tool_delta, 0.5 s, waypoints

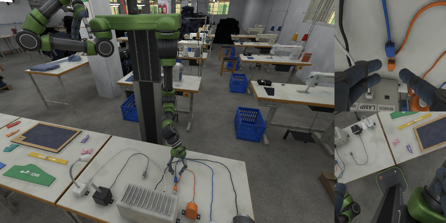R -477 118 942, -7 96 -27, -85 8 51, 126, tips 0 -75 146, 12 74 147, -12 74 147. L 39 778 532, -11 84 -53, 98 0 -21, 25, tips 0 22 146, 12 -21 147, -12 -20 146. Base. Camera 1646, -1 56 83, 100 2 0

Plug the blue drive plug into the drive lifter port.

R499500500500500500500 L508499527496535488501t500500500i500500500m500500500 B500500499
